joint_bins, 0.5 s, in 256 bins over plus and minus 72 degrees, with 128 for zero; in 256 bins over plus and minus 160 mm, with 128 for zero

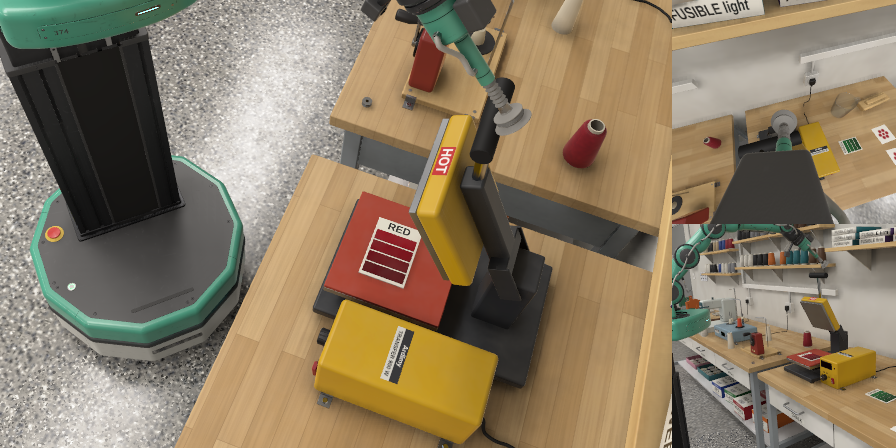R joints -34 33 2 61 0 36 0, 664 403 547, 61 41 -68, 55 -83 0, 40. Torso joints 867. Camera 1022 -45 1206, -41 27 -87, 42 90 8

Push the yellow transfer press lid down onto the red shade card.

129 127 137 137 129 109 127 255 128
